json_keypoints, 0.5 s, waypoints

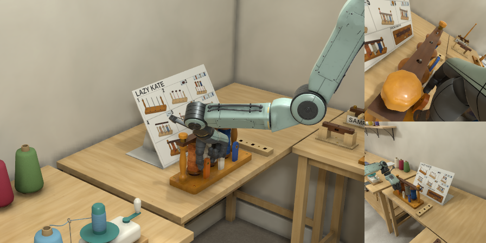R 536 175 83, 14 2 -99, 23 -97 1, 25, tips 19 26 148, 20 87 150, 8 53 86, -13 48 79. Base. Camera -879 1332 1013, 74 -55 -39, -59 -80 1
{"arm": {"points": [519.4, 171.8, 201.7, 530.6, 196.4, 82.7, 541.1, 152.8, 83.1], "thumb": [19.5, 25.8, 148.1], "index": [19.6, 86.6, 149.9], "middle": [8.3, 53.0, 85.6], "ring": [-13.4, 48.2, 79.0]}, "base": [0.0, 0.0, 0.000]}

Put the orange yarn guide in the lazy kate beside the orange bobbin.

{"arm": {"points": [467.1, 158.4, 260.3, 478.4, 182.6, 141.3, 488.7, 139.8, 141.7], "thumb": [19.6, 25.7, 148.2], "index": [19.5, 86.2, 149.9], "middle": [8.3, 52.9, 88.8], "ring": [-13.4, 48.1, 79.8]}, "base": [-0.2, 0.0, 0.000]}
